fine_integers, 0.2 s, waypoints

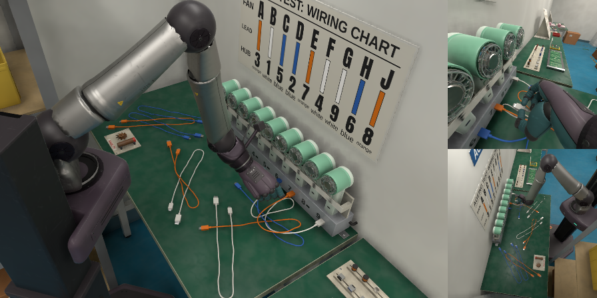R 319 -445 75, 36 -34 -87, -68 -73 0, 1, tips 18 34 106, 19 56 108, 7 45 63, -10 43 56, -22 42 51. Base. Camera -459 -472 901, 73 17 -66, 24 -97 1
31883,-44531,7515,26668,-10508,7114,138,1807,3425,10613,1856,5629,10752,661,4497,6268,-1010,4332,5577,-2206,4204,5106,0,0,0

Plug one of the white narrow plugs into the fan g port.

33250,-46004,7360,26553,-10699,7086,0,1805,4173,10263,2006,4779,10303,661,4497,6168,-1010,4332,5478,-2206,4204,5006,8,-8,2
